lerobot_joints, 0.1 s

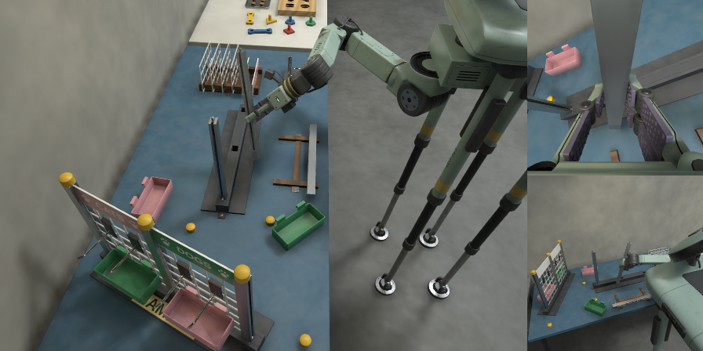R joints 53 96 -73 132 -120 87 102, 737 92 203, 73 4 -68, -25 -91 -32, 26. Torso joints 583. Base. Camera 598 973 931, 8 -66 -75, -99 -12 0
{"j1.pos": 52.8, "j2.pos": 96.1, "j3.pos": -73.4, "j4.pos": 131.9, "j5.pos": -120.2, "j6.pos": 86.8, "j7.pos": 102.1, "grip.pos": 21, "t1.pos": 582.8, "forward.pos": 0.0, "left.pos": 0.0, "turn_left.pos": 0.0}

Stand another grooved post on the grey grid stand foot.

{"j1.pos": 53.2, "j2.pos": 98.7, "j3.pos": -79.5, "j4.pos": 133.1, "j5.pos": -131.8, "j6.pos": 82.8, "j7.pos": 94.9, "grip.pos": 0, "t1.pos": 582.8, "forward.pos": -0.1, "left.pos": 0.1, "turn_left.pos": 0.0}
